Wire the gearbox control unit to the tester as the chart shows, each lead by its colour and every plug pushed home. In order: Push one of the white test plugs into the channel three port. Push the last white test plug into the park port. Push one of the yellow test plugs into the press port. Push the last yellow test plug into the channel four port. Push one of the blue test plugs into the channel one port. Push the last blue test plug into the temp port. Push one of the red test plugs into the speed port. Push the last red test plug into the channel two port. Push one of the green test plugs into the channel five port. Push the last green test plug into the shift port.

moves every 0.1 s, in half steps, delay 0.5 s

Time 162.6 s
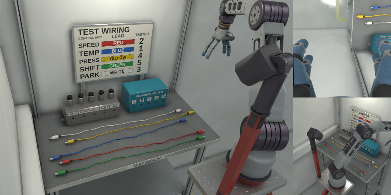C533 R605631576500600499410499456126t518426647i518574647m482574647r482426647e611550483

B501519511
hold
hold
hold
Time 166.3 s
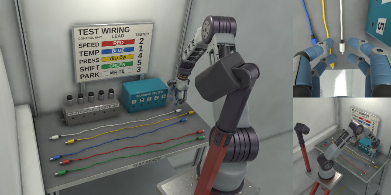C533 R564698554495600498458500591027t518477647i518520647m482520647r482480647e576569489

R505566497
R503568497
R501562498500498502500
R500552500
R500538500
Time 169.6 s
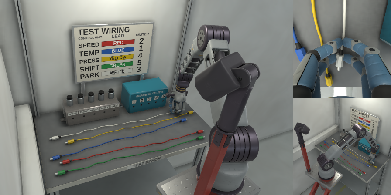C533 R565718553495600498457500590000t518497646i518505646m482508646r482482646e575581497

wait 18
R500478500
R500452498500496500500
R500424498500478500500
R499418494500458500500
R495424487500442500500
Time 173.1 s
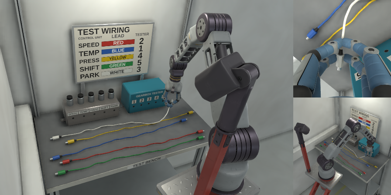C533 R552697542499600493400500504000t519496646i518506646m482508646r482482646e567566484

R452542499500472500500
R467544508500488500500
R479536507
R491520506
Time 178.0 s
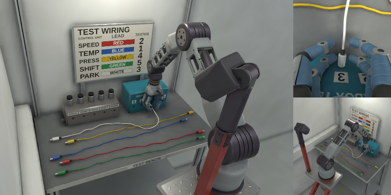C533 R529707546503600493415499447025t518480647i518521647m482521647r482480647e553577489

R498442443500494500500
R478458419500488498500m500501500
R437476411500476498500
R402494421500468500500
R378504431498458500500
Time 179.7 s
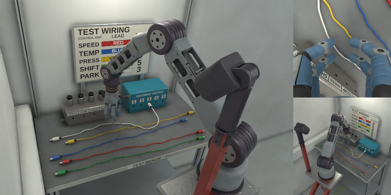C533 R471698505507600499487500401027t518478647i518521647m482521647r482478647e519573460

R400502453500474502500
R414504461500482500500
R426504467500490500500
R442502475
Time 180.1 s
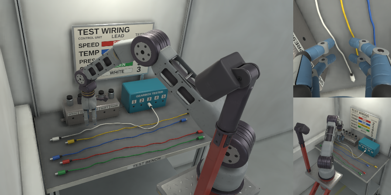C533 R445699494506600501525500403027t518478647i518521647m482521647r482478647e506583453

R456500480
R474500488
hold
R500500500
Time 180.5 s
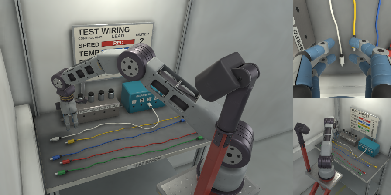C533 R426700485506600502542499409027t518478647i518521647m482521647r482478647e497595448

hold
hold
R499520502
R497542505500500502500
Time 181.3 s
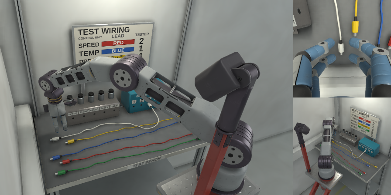C533 R418700481505600502542500409027t518478647i518521647m482521647r482478647e494600446

R498534500t500506500i500495500m500495500r500505500
R500524500t500505500
R500510500t500505498i500493498m500493498r500507498
Rt500512495i500482493m500482493r500518493
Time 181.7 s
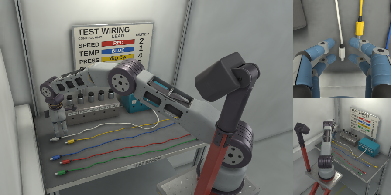C533 R417712482505600502542500409027t518478647i518521647m482521647r482478647e492608448

R500504500t501500500i500499500m500498500r500502500
Rt500498502m500502501r500497501
Rt500499502i500504503m500503501
Rt500503501i500498502
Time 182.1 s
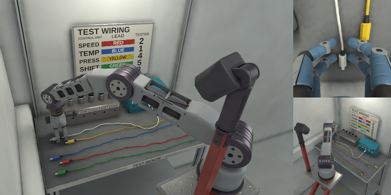C533 R417718482505600502542500409017t518484647i518517647m482518647r482482647e491611448

Rt500505500
Rt500505500i500495500m500502501
Rt500505500i500494500
Rt500505500i500494500
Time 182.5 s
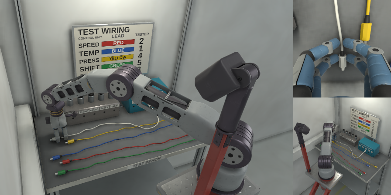C533 R417718482504600502542500409011t519486646i518513646m482515646r482485646e491611448

Rt500506500i500493499
R500504500500498500500t500505499i500492499
Rt500514493i500479490m500483494r500517494
Rt500526484i500463476m500466482r500534483
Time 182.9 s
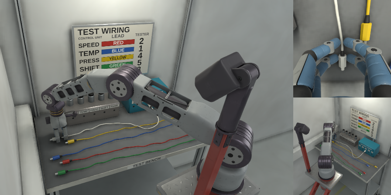C533 R417718482504600502542500409003t519491647i518510647m482516646r482484646e491611448

Rt500535475i500452461m500456470r500543471
Ri500453462m500458471
Rr500540472
R500502500i500454463
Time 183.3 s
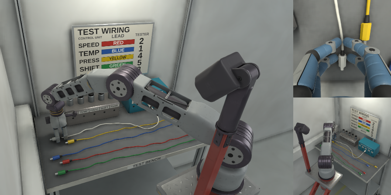C533 R417718482504600502543500410002t519492648i518510649m482517646r482483646e491611448

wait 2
R500480500
R500456500500502500500
R502424501500510500500
R509412502500520500500
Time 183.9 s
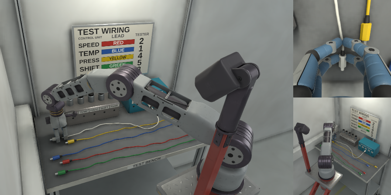C533 R417718482504600502543500410000t519493647i518508647m482513645r482488645e491611448

R539418509500536500500
R570442518500550500500
R594470532498560499500
R596488540498564499500
R595500545498566499500
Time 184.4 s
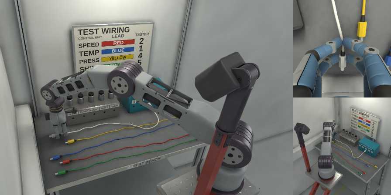C533 R418708482504600502539500408000t519493647i518508647m482513645r482488645e494602447

R593502543500564498500
R592502545500564498500
R589500544500564498500
R592500545498566499500
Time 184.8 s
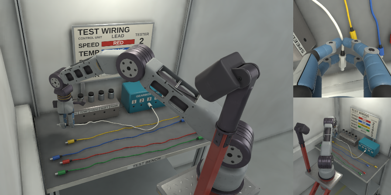C533 R432697487505600500505500400000t519493647i518508647m482513645r482488645e503586451

R595500545498566499500
R601500549500562498500
R603502551500558498500
R593510553500548500500
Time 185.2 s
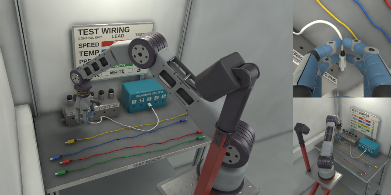C533 R450698495505600497460500408000t519493647i518508647m482513645r482488645e513578456

R578520551500536500500
R550532545500520498500
R524542539500510498500
R506542532500504500500
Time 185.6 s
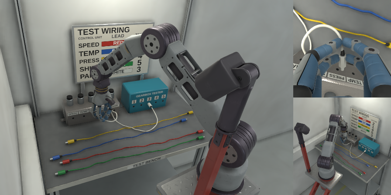C533 R470698505504600495425499434000t518493647i518508647m482513645r482488645e523572463

R501532522
R499516513
R499506504
hold
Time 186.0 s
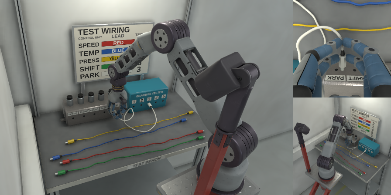C533 R483702515503600493412499453000t518493647i518508647m482513645r482488645e528574470

hold
R498498500t500533477
R497496505500500498500
R494496510
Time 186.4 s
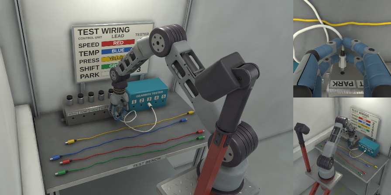C533 R484708518502600493411499454000t518493647i518508647m482513645r482488645e527578473

R495498512
R495500512
R495500512
R495500512
R495498512
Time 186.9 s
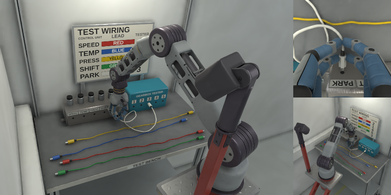C533 R483707519503600494411499454000t518493647i518508647m482513645r482488645e527578473

R493498514
R493498514
R492498516
R492498516
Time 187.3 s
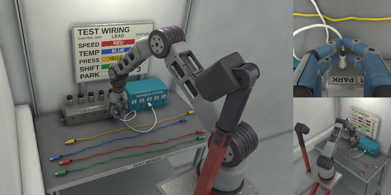C533 R482707521503600493411500454000t518493647i518508647m482513645r482488645e526580474

R492498516
hold
hold
R498500507
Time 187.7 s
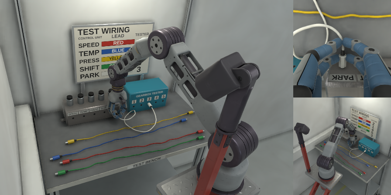C533 R482707522504600493411500454000t518493647i518508647m482514645r482488645e526581475

R499500502
R500500498
R501500496
hold
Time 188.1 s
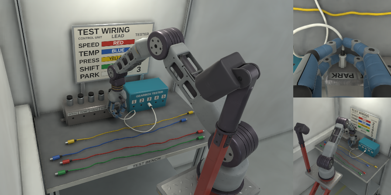C533 R481707523504600492411500454000t518493647i518508647m482514645r482488645e526582475

hold
R500500500t500532478i500455465m500460473r500539474
R500500502t500520487i500469479m500471484r500527485
Rt500500497i500495495m500492497r500506498
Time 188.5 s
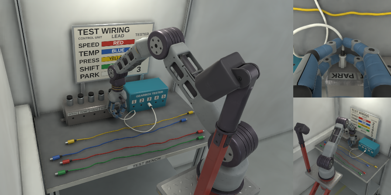C533 R481707523503600493411500454000t518493647i518508647m482514645r482488645e526581475

Rt500488500i500511499m500505501r500493502
Rt500487500i500513499m500506501r500492502
Rt500487501i500514500m500507501r500492502
Rt500495500i500507501r500495501
Ri500501500m500501500r500499500
Rt500502500
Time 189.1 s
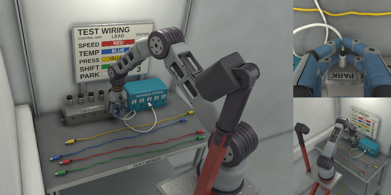C533 R481707523503600493411500454002t518491646i518509647m482514646r482487645e526581475

R502486493t500499500i500501500m500501500r500499500
R508462482t500499500i500501500m500501500r500499500
R506448457500492500500
R498454426500476500500
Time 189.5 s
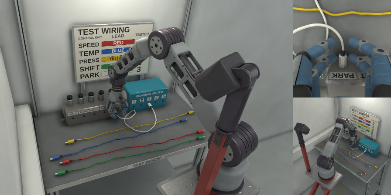C533 R481707523503600493411500454027t518479647i518521647m482521647r482479647e526581475

R477472413500458500500
R450490422500440500500
R434502440500430500500
R430506449500428500500
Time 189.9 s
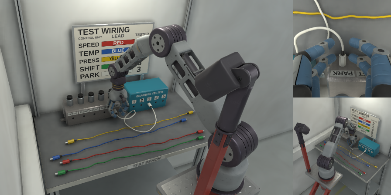C533 R482701519503600494412500452027t518478647i518521646m482521647r482479647e528575471

R433504455500428500500
R436504458500428500500
R436502458500426502500
R436504458500428502500
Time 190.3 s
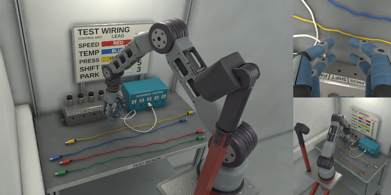C533 R474698504505600495436500423027t518478647i518522646m482522647r482478647e523571462

R431506455500428502500
R426504452500428502500
R424504451500436502500
R429504454500450502500
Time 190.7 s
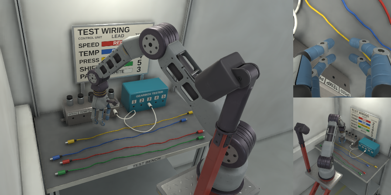C533 R461699495506600498481500402027t518478647i518522646m482522647r482478647e516574456

R439504460500466500500
R451504467500482500500
R466502479
R485500489
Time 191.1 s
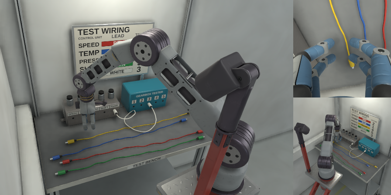C533 R447700486505600501530500404027t518478647i518522646m482522647r482478647e509578450

hold
hold
hold
R500520500
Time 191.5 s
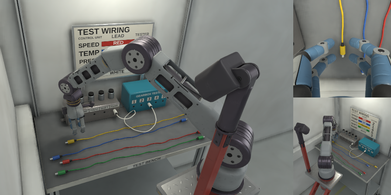C533 R437700479505600503545500411027t518478647i518522646m482522647r482478647e503583446

R500542500
R502560500
R502560500
R500554500
R500546500t500502500i500499500m500498500r500503500
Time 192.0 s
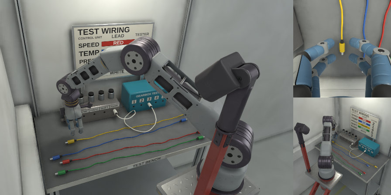C533 R436700479505600502544500410027t518478647i518522646m482522647r482478647e503583446

R500532500t500505500i500495500m500495500r500506500
R500522500t500505500
R498510500t500504500m500496500
R500504500t500507498i500491497m500490497r500511496
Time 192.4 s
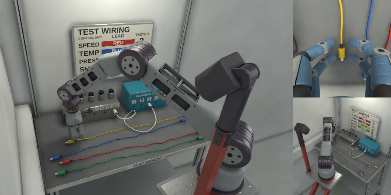C533 R436712479505600502544500410027t518478647i518522646m482522647r482478647e500590447

Rt500513495i500482493m500480492r500520492
Rt500522489i500470484m500468483r500532482
Rt500526484i500464476m500457472r500541472
Rt500525485i500466476m500456470r500542471
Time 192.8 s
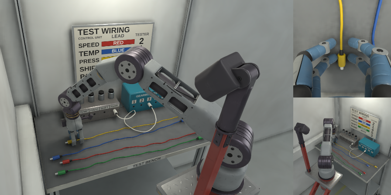C533 R436718479505600502544500410019t518483647i518518646m482518647r482483647e498593448

Rt500524485
hold
Rt500524485
hold
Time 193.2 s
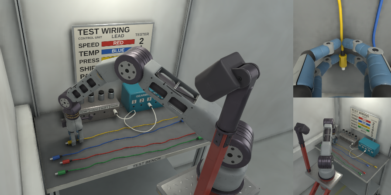C533 R436718479505600502544500410000t518492643i518507643m482515646r482488645e498593448

hold
R500478500
R500454500500504500500
R502430501500520502500
R505424505499540502500
R514432513498554500500
R522448521498562500500
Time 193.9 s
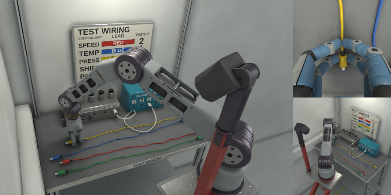C533 R436717479505600502544500410000t518493643i518507643m482514646r482488645e499592448

R529468528498566500500
R534480531500566500500
R536494530500564500500
R536498530500564500500
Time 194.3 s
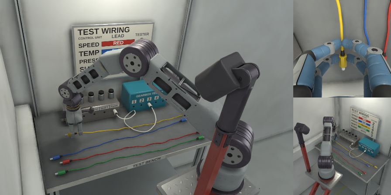C533 R438703480504600501522500403000t518493643i518507643m482514646r482488645e503583447

R535500533500564502500
R535500533500566502500
R537500534500566500500
R538502536500564500500
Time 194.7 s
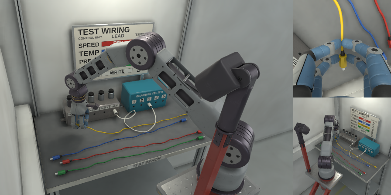C533 R444698486504600499477500403000t518493643i518507643m482514646r482488645e508579450

R540512544500564500500
R539520548500560502500
R526534549500546500500
R512540542500526500500
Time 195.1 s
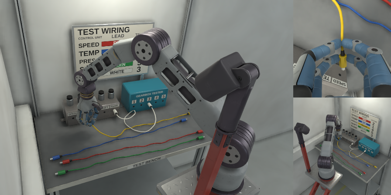C533 R451698492502600498436500423000t518493643i518507643m482514646r482488645e512576454

R502538533502512500500
R500530525
R499516515
R499508506500498500500
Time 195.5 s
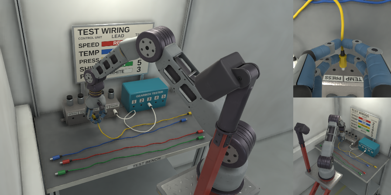C533 R458702501501600497411499454000t518493643i518507643m482514646r482488645e515578460

hold
hold
hold
hold
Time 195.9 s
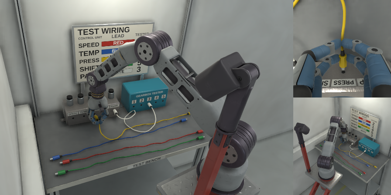C533 R458708506501600498409500459000t518493643i518507643m482514646r482488645e514582463

R497498503
R496496507
R495496512
R495498512
R495502512
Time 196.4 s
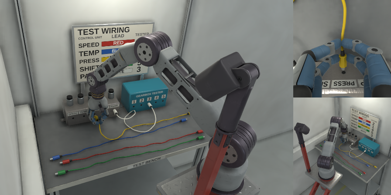C533 R458708507501600498409500458000t518493643i518507643m482514646r482488645e514583464

R495502512
R495500512
R493498512
R493498514
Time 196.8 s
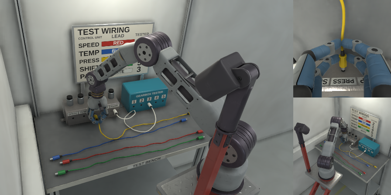C533 R457708508501600498409500458000t518493643i518507643m482514646r482488645e514584465

R494496516
R492496516
R492496516
hold
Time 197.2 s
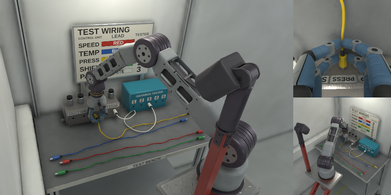C533 R457708510501600498409500458000t518493643i518507643m482514646r482488645e513586466

hold
R498498507
R499500502
R500500500
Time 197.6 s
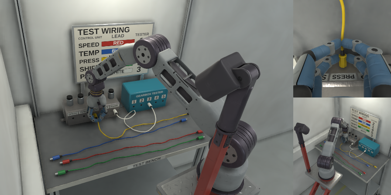C533 R456708511501600497409500458000t518493643i518507643m482514646r482488645e513587466

R501500496
hold
hold
R502500500m500457471
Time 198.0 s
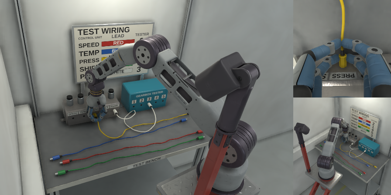C533 R456708511501600498409500458000t518493643i518507643m482514646r482488645e513587466

R500500500t500517490i500474484m500465479r500534480
Rt500502498i500494497m500485493r500513494
R500500500t500490503i500510503m500503500r500495501
Rt500487503i500514504m500506501r500492501
Rt500487503i500516504m500507501r500492501
Rt500494501i500509502r500494501
Rt500499500i500502500m500502500r500498500
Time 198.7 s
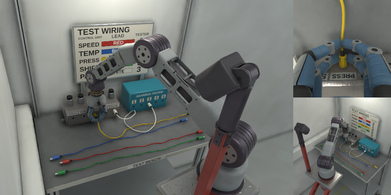C533 R456708511501600498409500458000t518493643i518507643m482514646r482488645e513586466

Ri500499500
R503486495t500499500i500501500m500501500r500499500
R510460483t500499500i500501500
R532444470500504500500
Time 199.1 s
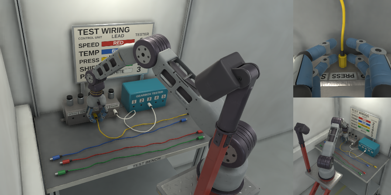C533 R456708511501600498409500458024t518479646i518520647m482519646r482480646e513586466

R563448462500510500500
R597466476498518499500
R621484507498528499500
R633498539498540499500
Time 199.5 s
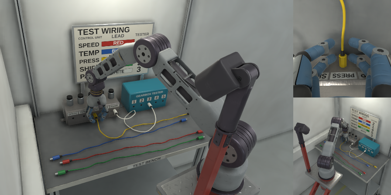C533 R457705510501600498409500458027t518479646i518521647m482521646r482479646e514583465

R636504551500548500500
R635504555500554500500
R635504555498558499500
R635504555498562499500
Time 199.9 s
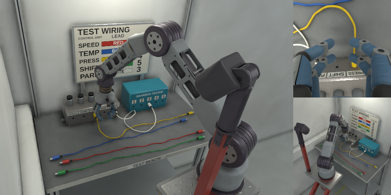C533 R474697506501600497405500469027t518479646i518522647m482521647r482479646e525569462

R635502555498566499500
R635502555500566500500
R635504555500566500500
R635504553500564500500
